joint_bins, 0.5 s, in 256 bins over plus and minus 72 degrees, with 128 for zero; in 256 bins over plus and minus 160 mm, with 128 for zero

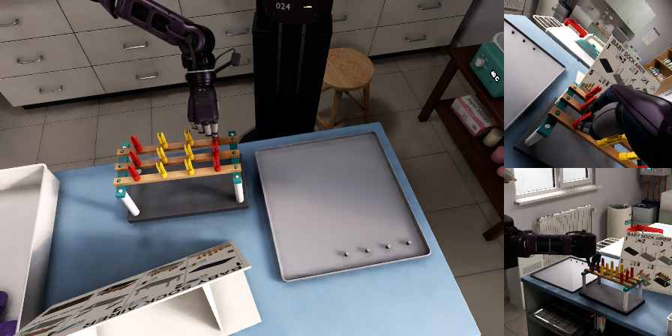R joints 105 62 -117 132 45 -58 77, 456 -168 173, 7 3 -100, 98 16 8, 0, tips 12 31 104, 13 47 106, 5 38 54, -8 35 48, -18 35 44. Torso joints 728. Base. Camera 943 -17 809, -53 -7 -84, -9 100 -3

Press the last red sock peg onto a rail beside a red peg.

131 128 126 128 130 128 128 0 128 128 128 128 128 128 128 128 128 128 128 128 128 128 128 128 128 128 128
